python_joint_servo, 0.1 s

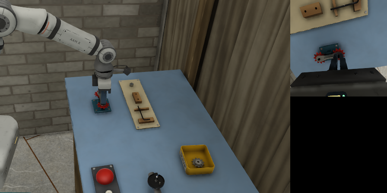R joints -21 18 105 0 57 -164, 519 176 68, 1 1 -100, 8 -100 -1, 7. Torso joints 358. Camera 529 -864 910, 12 78 -61, 99 -6 11
arm.servo_j([-0.363, 0.308, 1.832, 0.006, 0.991, -2.866])
arm.gripper.move(0.007)
torso.move(0.358)

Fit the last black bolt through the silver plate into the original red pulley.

arm.servo_j([-0.363, 0.311, 1.832, 0.010, 0.989, -2.881])
arm.gripper.move(0.000)
